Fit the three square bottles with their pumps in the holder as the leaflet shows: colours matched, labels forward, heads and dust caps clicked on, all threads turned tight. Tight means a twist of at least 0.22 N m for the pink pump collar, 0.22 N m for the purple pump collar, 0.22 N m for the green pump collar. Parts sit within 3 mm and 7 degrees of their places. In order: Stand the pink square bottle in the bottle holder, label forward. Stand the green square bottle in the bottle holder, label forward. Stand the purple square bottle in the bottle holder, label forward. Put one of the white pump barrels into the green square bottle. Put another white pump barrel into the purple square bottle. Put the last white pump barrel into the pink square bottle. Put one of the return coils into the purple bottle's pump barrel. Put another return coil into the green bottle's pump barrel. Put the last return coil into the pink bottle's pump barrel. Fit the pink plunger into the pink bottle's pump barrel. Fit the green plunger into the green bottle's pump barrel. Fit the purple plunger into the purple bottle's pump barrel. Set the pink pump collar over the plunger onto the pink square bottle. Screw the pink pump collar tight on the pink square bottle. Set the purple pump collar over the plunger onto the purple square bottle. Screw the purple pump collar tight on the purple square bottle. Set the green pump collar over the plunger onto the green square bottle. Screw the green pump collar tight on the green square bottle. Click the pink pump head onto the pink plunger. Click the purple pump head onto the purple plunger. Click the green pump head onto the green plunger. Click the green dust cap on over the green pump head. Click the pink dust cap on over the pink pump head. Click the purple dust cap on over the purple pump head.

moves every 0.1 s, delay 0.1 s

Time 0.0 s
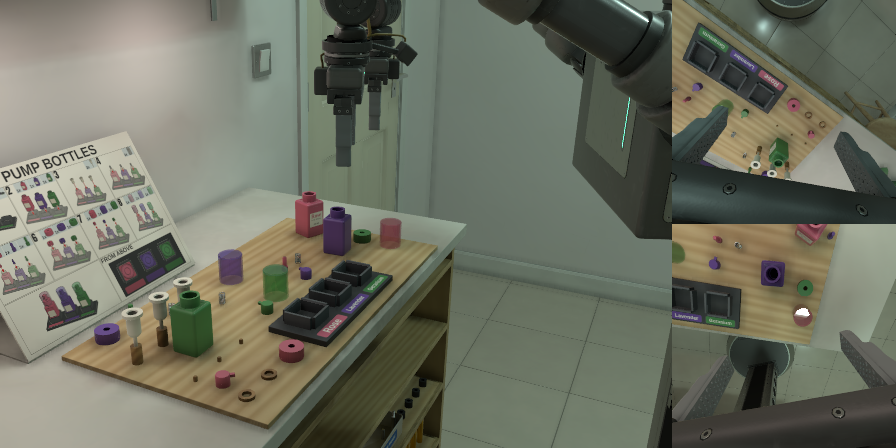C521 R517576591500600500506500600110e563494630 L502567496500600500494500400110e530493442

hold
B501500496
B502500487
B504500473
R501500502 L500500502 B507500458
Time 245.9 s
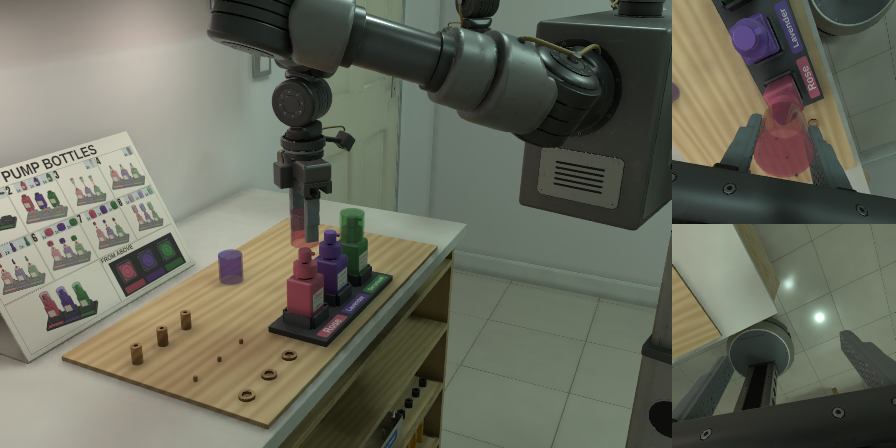C521 R574576648500600500563500578110e634494654 L486605510500600500544500410045e476514455

L500513500e498505503
L500517501e497509505
L500521501e495514503
L500520500e496512504
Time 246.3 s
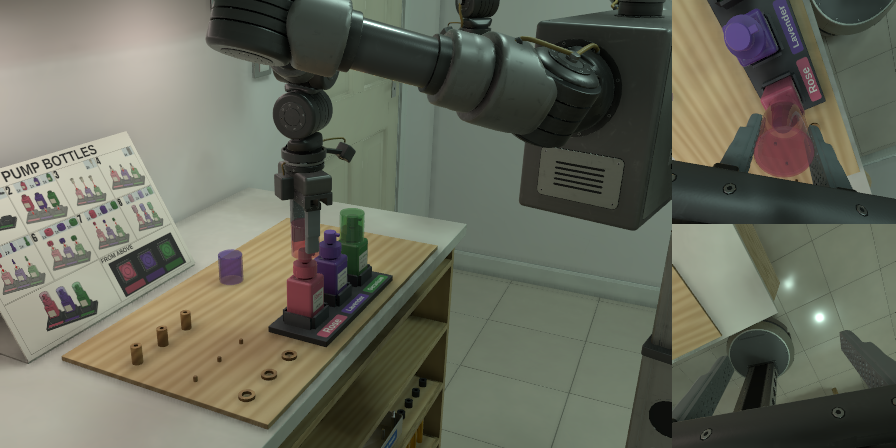C521 R574576648500600500563500578110e634494654 L486611510500600500544500410045e475517457

L500516500
L500512500
L500510500
L500509500
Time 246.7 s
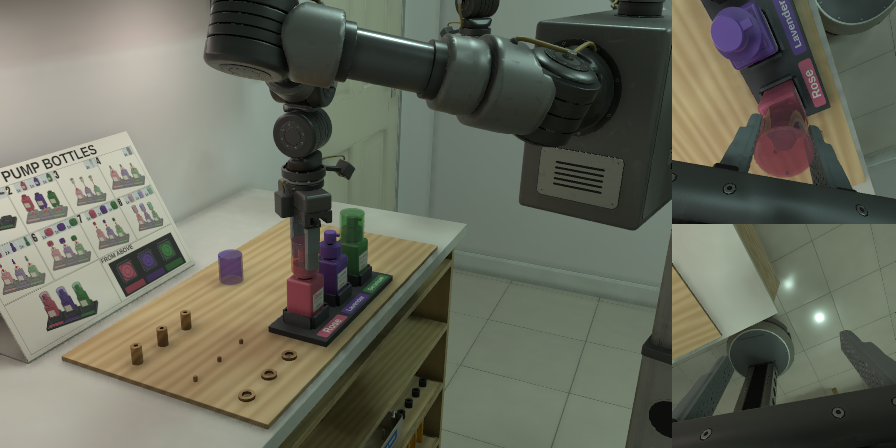C521 R574576648500600500563500578110e634494654 L486617510500600500544500410045e474520458

L500509500
L500508500
L500510500
L500510500
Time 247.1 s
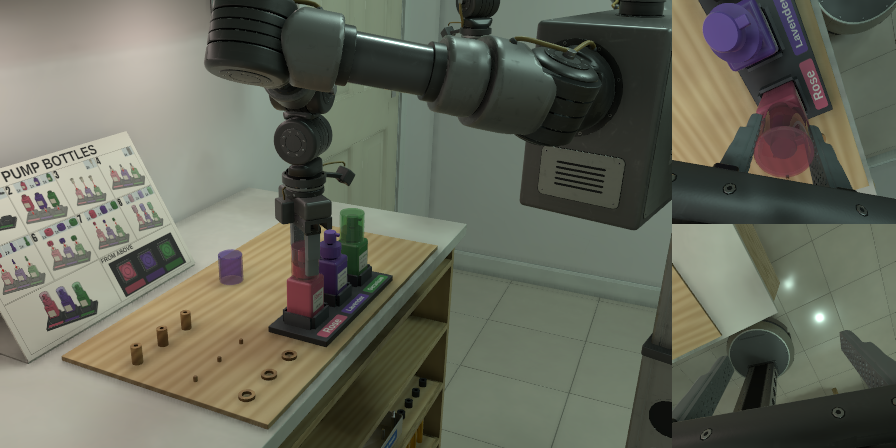C521 R575576648500600500563500578110e634494654 L486619510500600500544500410045e474521459

hold
hold
L500505500
L500500500
L500497500
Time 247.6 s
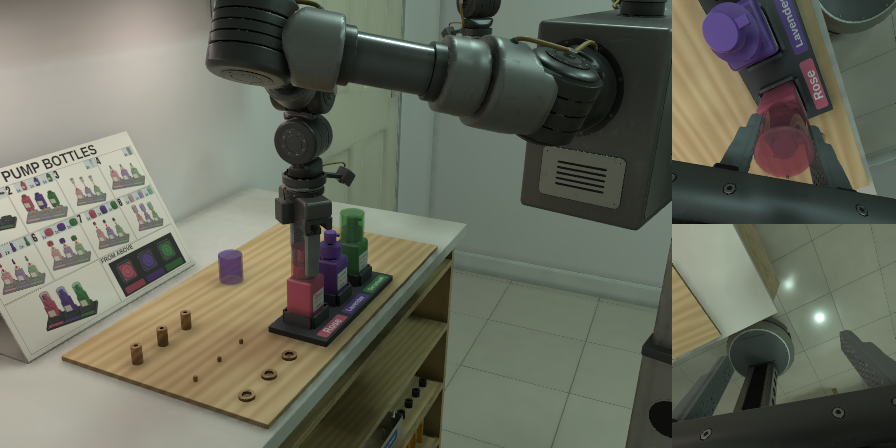C521 R575576648500600500563500578110e634494654 L486619510500600500544500410045e474521458

L501494500
L501492500
L501492500
hold
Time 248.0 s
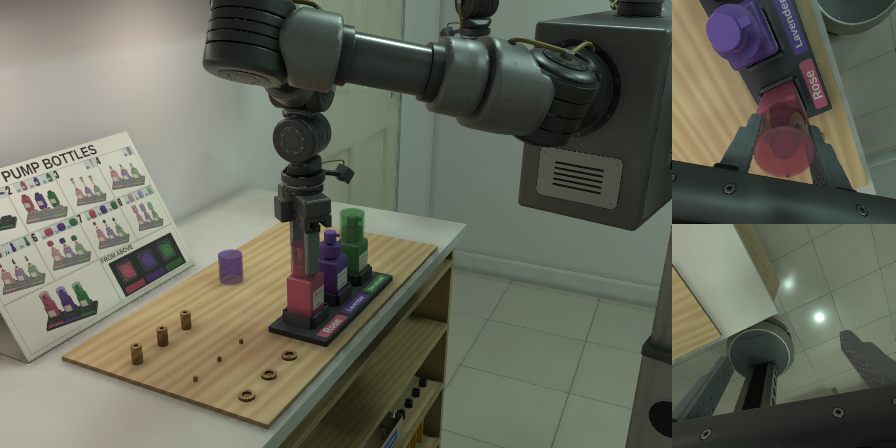C521 R574576648500600500563500578110e634494654 L486617510500600500544500410045e474520458

L500498500
L500499500
hold
hold
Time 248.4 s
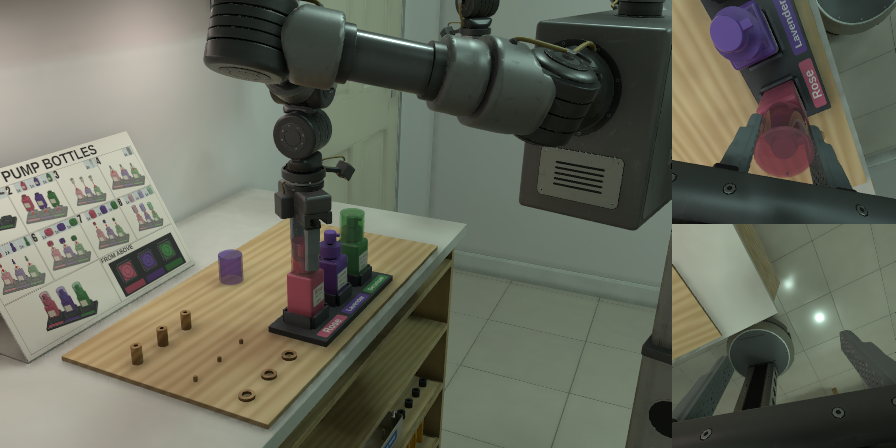C521 R574576648500600500563500578110e634494654 L486617510500600500544500410045e474520457

L501503500
L500506500
L500507500
L500505500500500500515
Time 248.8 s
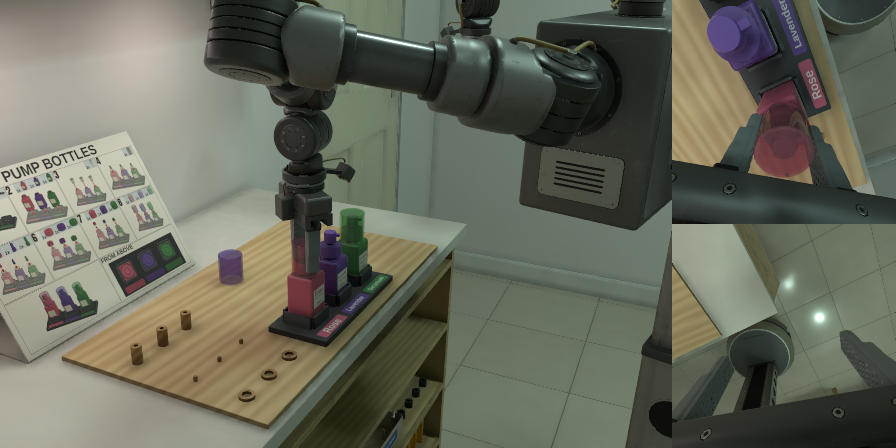C521 R574576648500600500563500578110e634494654 L486618510500600500544500410045e474521458

hold
hold
hold
L500500500
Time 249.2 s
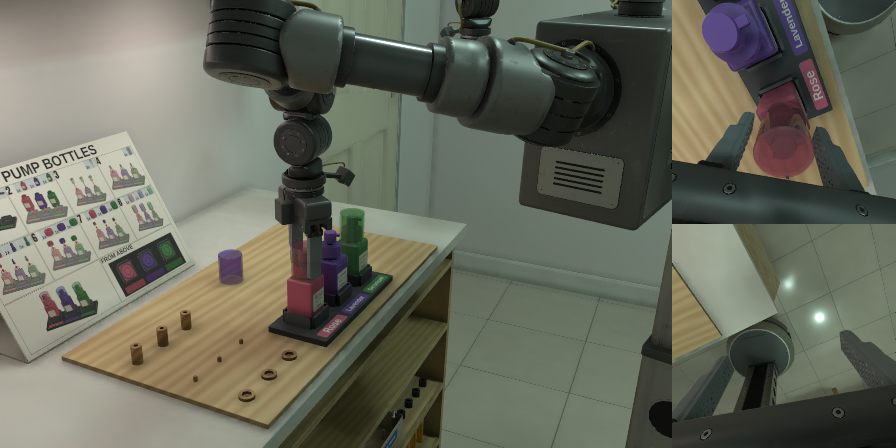C521 R574576648500600500563500578110e634494654 L486619510500600500544500410060e474522458

hold
hold
hold
L500494500501500500503
L500486500
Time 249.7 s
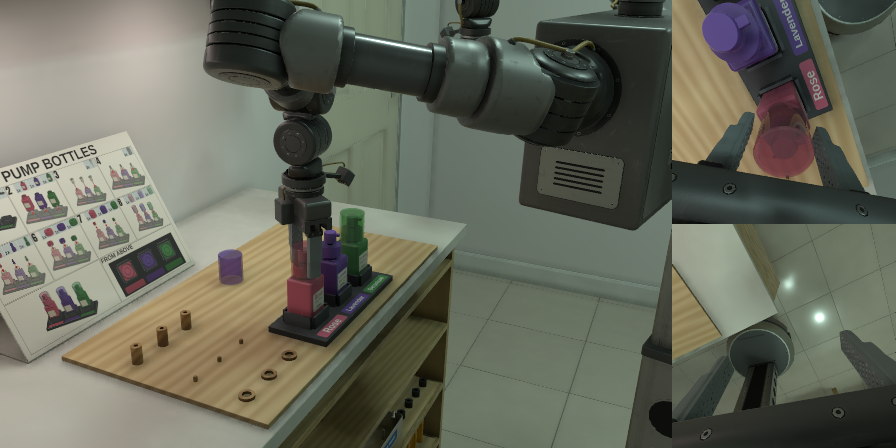C521 R574576648500600500563500578110e634494654 L486619510500600500544500410060e474521458

L500474500e506481496
L499467501
L494466508500498500500
L487472516500496500500
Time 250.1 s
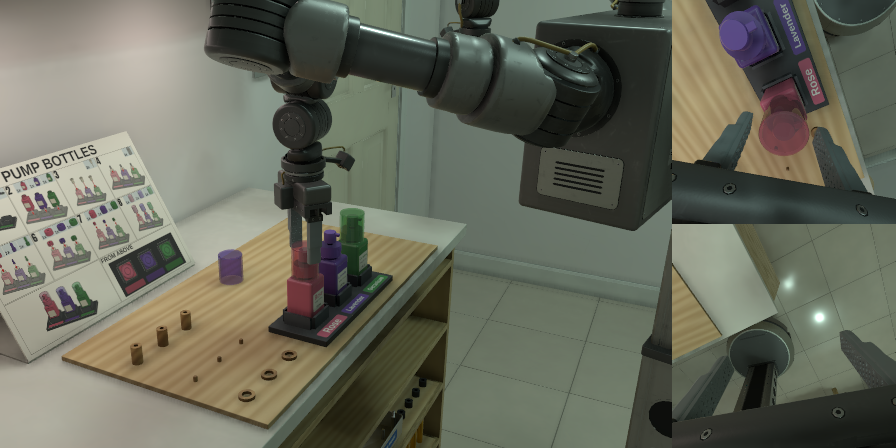C521 R574576648500600500563500578110e634494654 L486609511500600501544501410063e476514456

L477483529499493500500
L469494539499492500500
L464504546500490500500
L462511547500490500500
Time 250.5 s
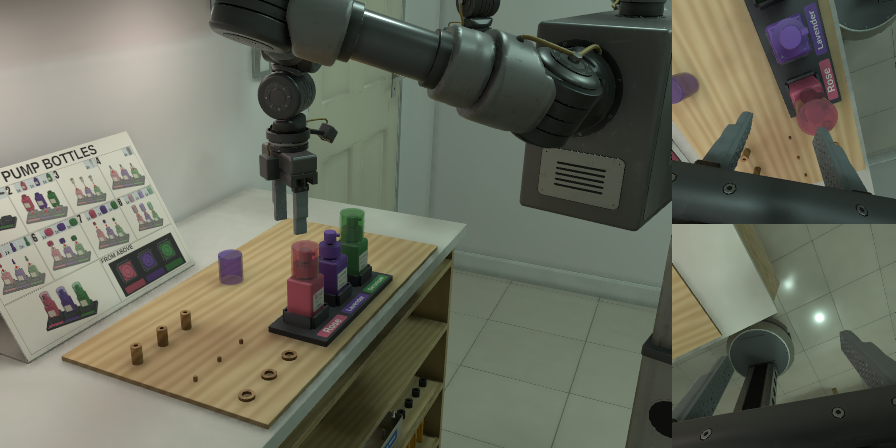C521 R574576648500600500563500578110e634494654 L476603522500600500553500415063e476512467

L462521547500490501500e500512552
L461529548500490501500
L462536547500489501500
L463540546501489501500
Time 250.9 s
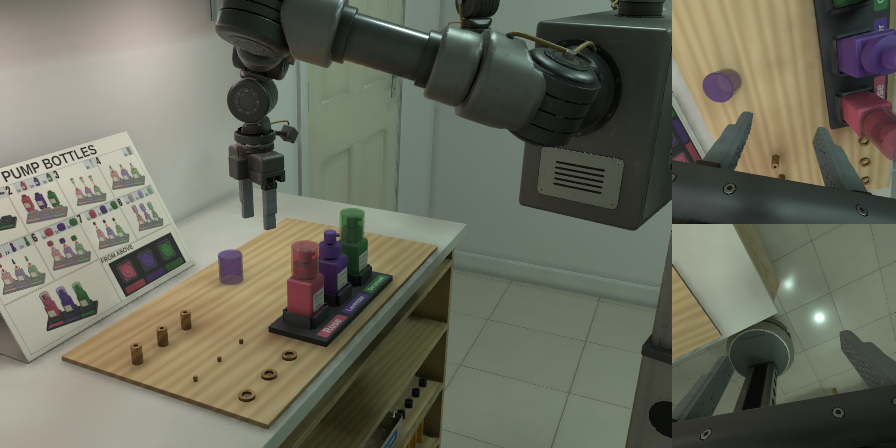C521 R574576648500600500563500578110e634494654 L461611540501600500564499423063e475519488

L468538539501491501500
L475533530501494501500
L485523517
L493515507500498501500
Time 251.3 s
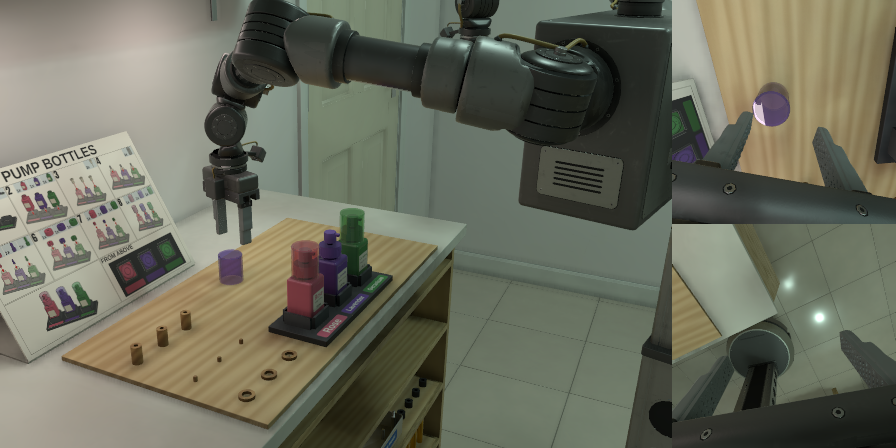C521 R574576648500600500563500578110e634494654 L449625553501600500572499431063e478531505

L498507501
hold
hold
hold
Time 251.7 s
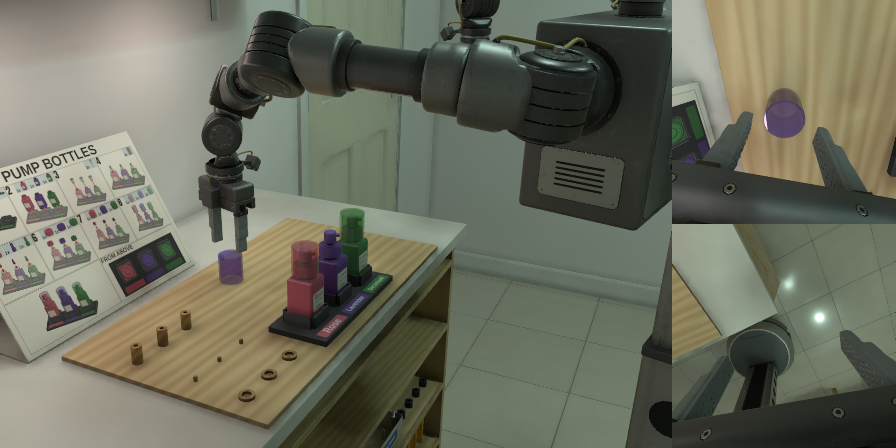C521 R574576648500600500563500578110e634494654 L448628554500600500573500431063e478532506

hold
L500504500
L500509500
L500514500
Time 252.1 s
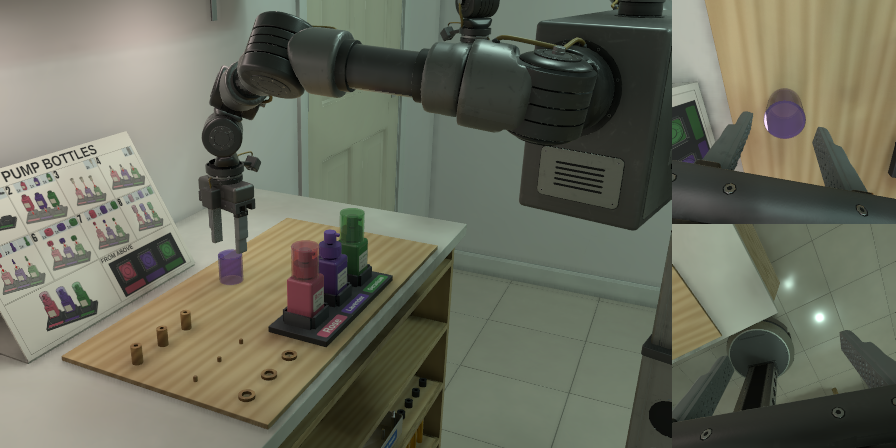C521 R574576648500600500563500578110e634494654 L448629554500600500573500431063e478533506

L500515500
L500519500
L501522500
L501522499
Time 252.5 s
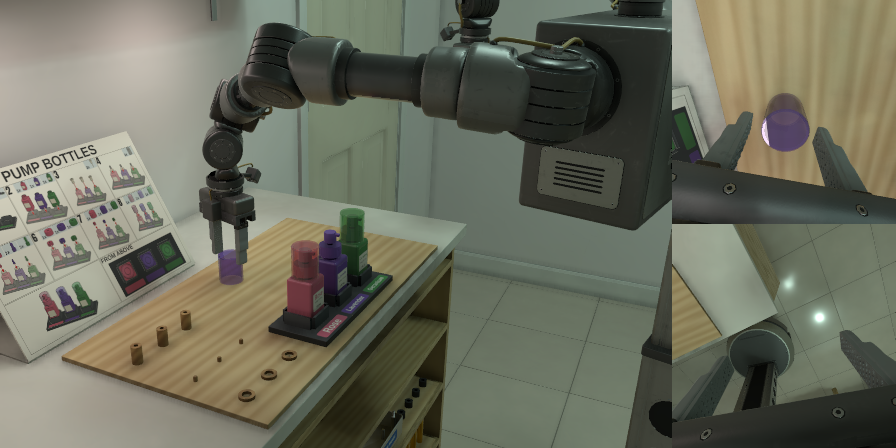C521 R574576648500600500563500578110e634494654 L448636554500600500573500431063e478538508

L500517500
L499512500
L500507500
hold
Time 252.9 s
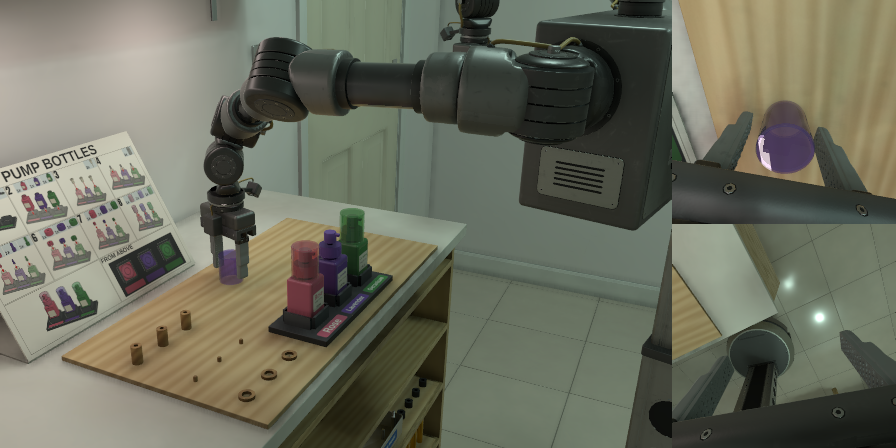C521 R574576648500600500563500578110e634494654 L448642554500600500573500431063e479542509

hold
L500500500
L500500500500500500471
hold
hold
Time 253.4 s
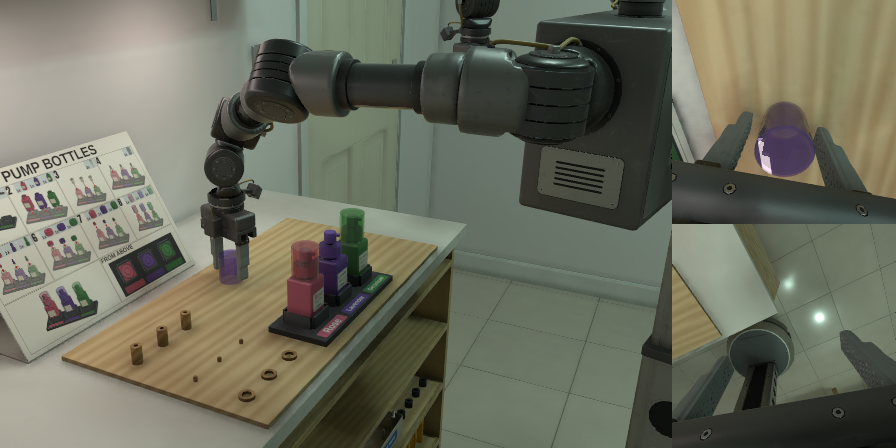C521 R574576648500600500563500578110e634494654 L448642554500600500573500431053e479542509

hold
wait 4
L500497500
L500492500
L502485499
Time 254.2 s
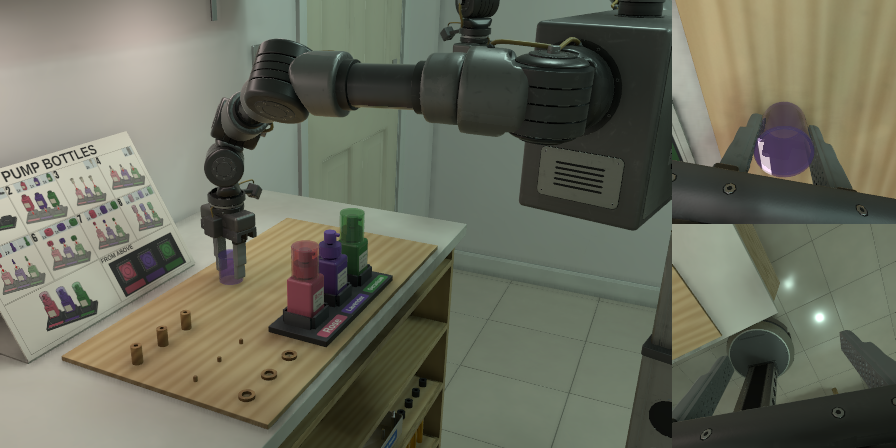C521 R574576648500600500563500578110e634494654 L448641554500600500573500431045e479542509

L505478497
L513469493
L521461488
L531455483
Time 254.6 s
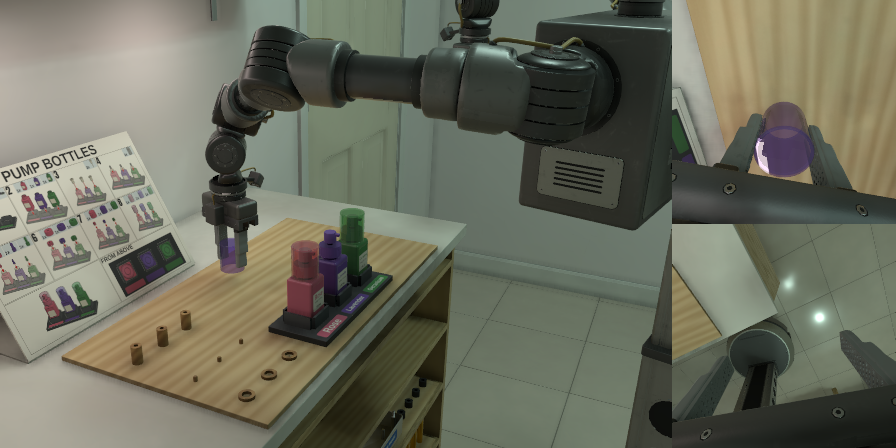C521 R574576648500600500563500578110e634494654 L451632553500600500573500431045e477533502

L538453479
L543454477
L544457476
L544464476
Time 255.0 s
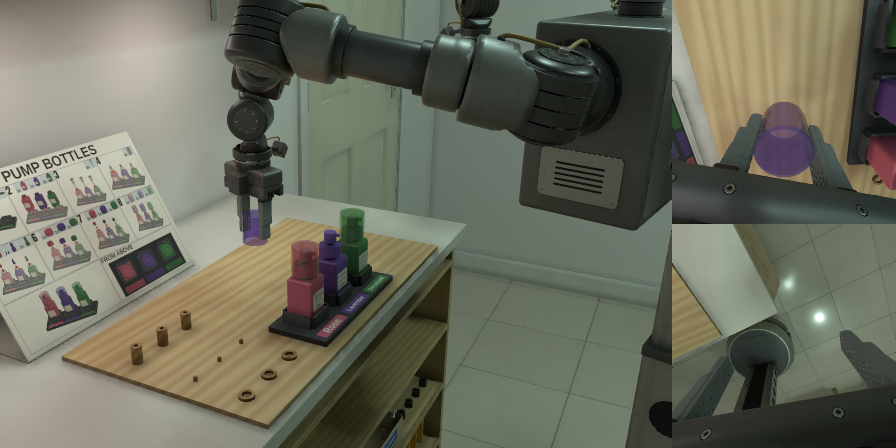C521 R574576648500600500563500578110e634494654 L465615546499600501573501431045e475520488

L543472476
L544481476e501483480
L543488477
L540496478
